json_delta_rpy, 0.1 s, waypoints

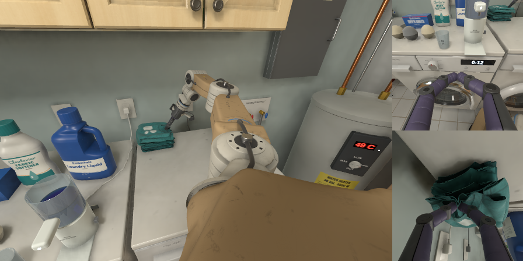R 381 -733 86, 57 2 -82, -11 99 -5, 0, tips 0 -9 147, 0 8 148. L 338 31 61, 54 -73 -41, -81 -59 0, 0, tips 0 7 145, 0 -7 146. Base. Head -75 32. Camera 47 -89 500, 23 -82 -52, -96 -27 0

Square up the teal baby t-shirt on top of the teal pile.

{"right": {"position": {"x": 1.2, "y": -1.4, "z": 5.9}, "rotation": {"roll": -0.6, "pitch": -0.1, "yaw": -0.1}, "thumb": {"thumb_x": 0.0, "thumb_y": 18.4, "thumb_z": -8.9}, "index": {"index_x": 0.0, "index_y": -26.7, "index_z": -14.0}}, "left": {"position": {"x": 0.8, "y": -0.1, "z": -0.2}, "rotation": {"roll": 0.2, "pitch": -0.1, "yaw": 0.2}, "thumb": {"thumb_x": 0.0, "thumb_y": -2.8, "thumb_z": -1.2}, "index": {"index_x": 0.0, "index_y": 3.7, "index_z": -2.0}}, "base": {"forward": 0.1, "left": -0.2, "turn_left": 0.0}, "head": {"pan": 0.2, "tilt": 0.0}}
